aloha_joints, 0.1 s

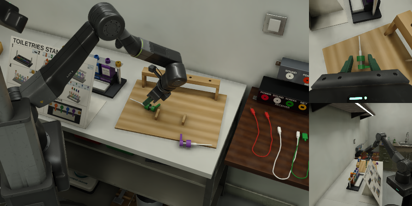R joints 79 60 65 29 77 -134, 212 -512 911, 40 39 -83, 69 -73 0, 45. Torso joints 533. Base. Camera -1065 -189 2095, 71 -19 -67, -25 -97 1
[1.371, 1.049, 1.133, 0.507, 1.336, -2.343, 0.41, 0.533, 0.000, 0.000, 0.000]

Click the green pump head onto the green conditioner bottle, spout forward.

[1.372, 1.091, 1.125, 0.511, 1.305, -2.361, 0.41, 0.533, 0.000, 0.000, 0.000]
